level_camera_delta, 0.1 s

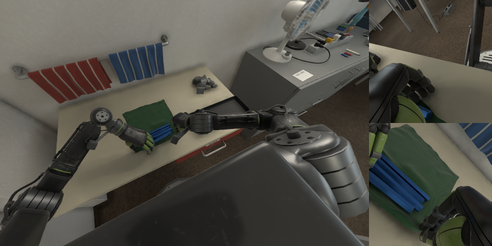R -26 534 299, -4 100 4, -63 -5 77, 0, tips 15 38 125, 23 49 125, 4 50 126, -13 47 121, -28 49 110. L -198 552 201, 4 99 -14, -98 6 17, 51, tips 15 -14 124, 21 -79 125, 4 -80 126, -13 -80 121, -28 -82 109. Base. Head -26 57. Camera 1348, 0 84 54, 100 0 0

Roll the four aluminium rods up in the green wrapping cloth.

R500500500t503525489i496486494m500493496r500500500l500500500 L500501500500498499507t500504501i500496500m500496500r500496500l500497500
